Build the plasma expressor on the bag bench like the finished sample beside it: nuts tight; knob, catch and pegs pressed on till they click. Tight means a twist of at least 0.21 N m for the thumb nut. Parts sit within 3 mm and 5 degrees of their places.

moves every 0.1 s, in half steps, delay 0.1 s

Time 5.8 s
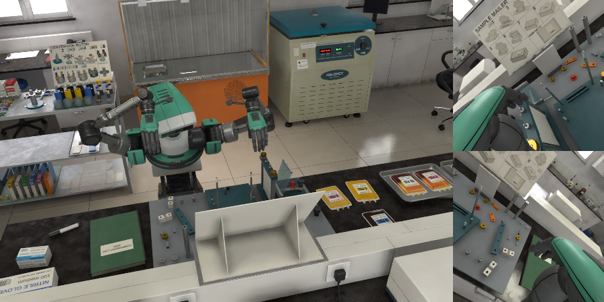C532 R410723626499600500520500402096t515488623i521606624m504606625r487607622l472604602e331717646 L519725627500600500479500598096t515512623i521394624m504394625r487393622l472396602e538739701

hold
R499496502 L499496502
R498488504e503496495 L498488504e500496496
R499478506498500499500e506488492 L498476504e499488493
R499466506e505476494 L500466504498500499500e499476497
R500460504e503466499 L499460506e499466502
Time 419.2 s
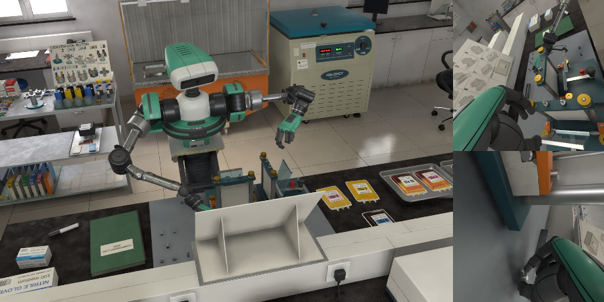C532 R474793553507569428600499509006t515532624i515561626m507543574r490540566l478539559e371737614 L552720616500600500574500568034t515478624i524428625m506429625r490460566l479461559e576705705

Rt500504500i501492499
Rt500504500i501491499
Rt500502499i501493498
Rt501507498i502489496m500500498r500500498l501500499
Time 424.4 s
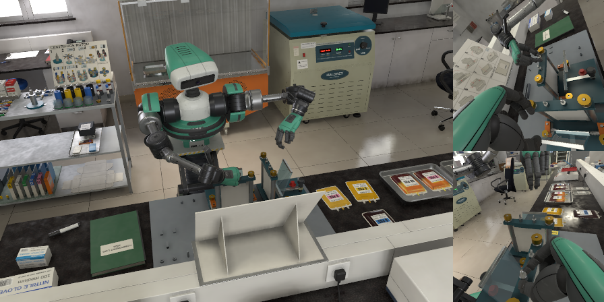C532 R491743586487574566598499521003t515533624i516557626m506545563r490543556l478542551e419714608 L552720616500600500574500568034t515478624i524428625m506429625r490460566l479461559e576705705

Rm500500503
hold
R501498503501500503500
R503498504502500505500
hold
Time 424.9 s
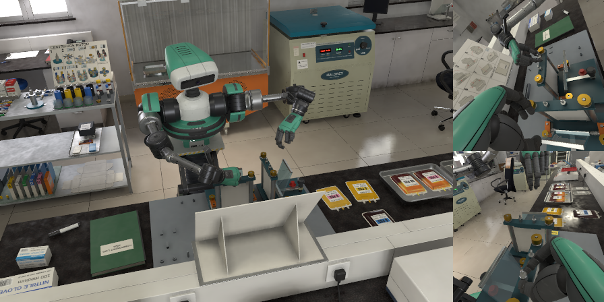C532 R491743586486574566598500521003t515533624i516558626m506544566r490542558l479541553e419714609 L552720616500600500574500568034t515478624i524428625m506429625r490460566l479461559e576705705

R502502501
R498506499
R498508499
R500508500
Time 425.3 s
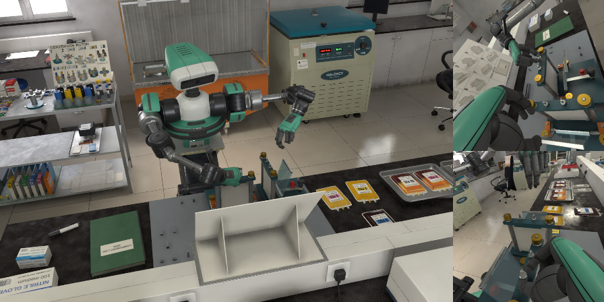C532 R492743587485573567598501521003t515533624i516558626m506545567r490542558l479541553e421714609 L552720616500600500574500568034t515478624i524428625m506429625r490460566l479461559e576705705

R500508500r500500501
Rt500508497i501493498
R500506500t500510497i501492498m500500499r499500500
Rt500511497i502490497m500500498r500501498l500501499
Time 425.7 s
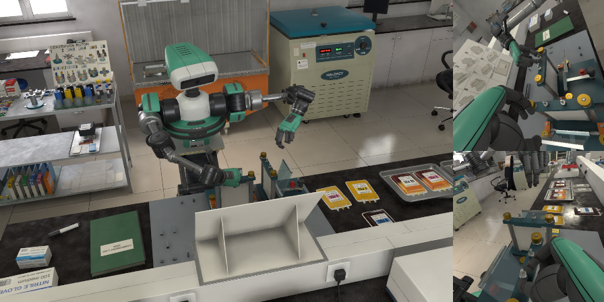C532 R491744587485573567598501521002t516534624i516558626m506545567r490542559l479541553e421714609 L552720616500600500574500568034t515478624i524428625m506429625r490460566l479461559e576705705

Ri502488497m500500497l500501498
Rt500512497i502487496r500501498
R499504502499498497500t500515495i503483494
R497502501498500495500t500516494i503482493e480500492
